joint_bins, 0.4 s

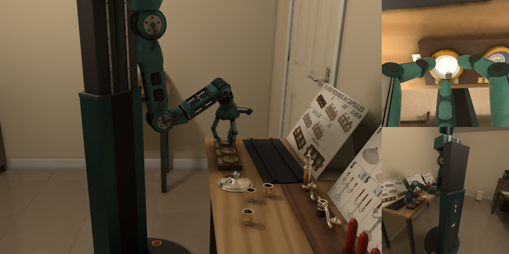R joints -58 0 119 22 -85 149, 225 310 49, 0 0 -100, 6 -100 0, 40, tips 0 -25 152, 26 15 152, -26 15 152. Torso joints 672. Base. Camera 968 -994 602, -55 77 -32, 81 58 0

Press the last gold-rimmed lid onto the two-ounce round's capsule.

128 127 116 129 139 123 44 128 128 128 128 128 128 128 128 128 128 128 128 128
